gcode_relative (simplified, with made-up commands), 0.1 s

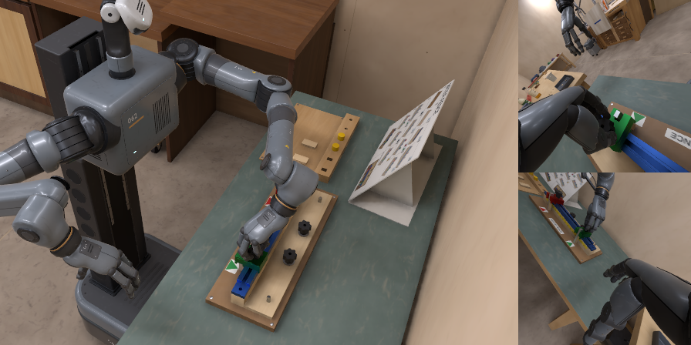R 337 -420 183, 0 -1 -100, 91 42 0, 96, tips 17 -13 122, 29 106 123, 6 107 125, -18 107 121. L 542 -129 114, 0 0 -100, 40 92 0, 25, tips 20 -26 123, 25 -66 124, 6 -69 125, -14 -43 57. Camera 907 -859 1179, -32 64 -70, 86 50 6

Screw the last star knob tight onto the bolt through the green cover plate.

T1 G91 G1 X0.0 Y-0.1 Z0.0
T2 G91 G1 X0.0 Y-0.1 Z0.0 A-0.4 B-0.2 C-9.3 S12.0
